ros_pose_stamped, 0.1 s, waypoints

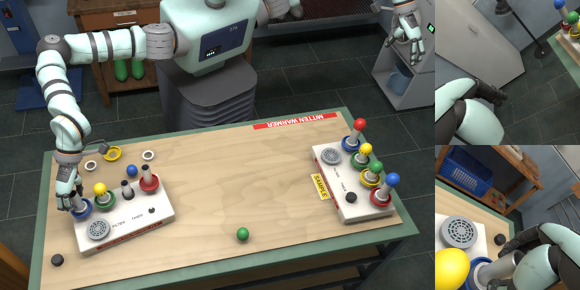R 422 -644 973, 1 -1 -100, 64 -77 1, 26, tips 12 20 104, 20 58 105, 5 59 104. L 553 358 1114, 0 0 -100, -100 0 0, 81, tips 13 10 103, 18 -89 104, 3 -90 105. Base. Camera 1020 -585 1806, -52 33 -79, 53 85 0
right_pose: {position: {x: 0.4220, y: -0.6443, z: 0.9731}, orientation: {x: 0.940, y: 0.342, z: 0.002, w: 0.004}}
right_gripper: {position: 0.0259}
right_thumb: {thumb_x: 0.0119, thumb_y: 0.0200, thumb_z: 0.1043}
right_index: {index_x: 0.0197, index_y: 0.0581, index_z: 0.1045}
right_middle: {middle_x: 0.0054, middle_y: 0.0588, middle_z: 0.1044}
left_pose: {position: {x: 0.5527, y: 0.3577, z: 1.1136}, orientation: {x: -0.707, y: 0.707, z: 0.001, w: 0.000}}
left_gripper: {position: 0.0806}
left_thumb: {thumb_x: 0.0127, thumb_y: 0.0103, thumb_z: 0.1033}
left_index: {index_x: 0.0178, index_y: -0.0890, index_z: 0.1043}
left_middle: {middle_x: 0.0034, middle_y: -0.0895, middle_z: 0.1053}
base: {forward: 0.0000, left: 0.0000, turn_left: 0.000}

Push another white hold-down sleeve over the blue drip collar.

right_pose: {position: {x: 0.4233, y: -0.6439, z: 0.9981}, orientation: {x: 0.939, y: 0.343, z: 0.000, w: 0.000}}
right_gripper: {position: 0.0425}
right_thumb: {thumb_x: 0.0129, thumb_y: 0.0104, thumb_z: 0.1046}
right_index: {index_x: 0.0197, index_y: 0.0668, index_z: 0.1055}
right_middle: {middle_x: 0.0054, middle_y: 0.0671, middle_z: 0.1054}
left_pose: {position: {x: 0.5532, y: 0.3578, z: 1.1128}, orientation: {x: -0.707, y: 0.707, z: 0.000, w: 0.000}}
base: {forward: -0.0001, left: 0.0002, turn_left: 0.000}
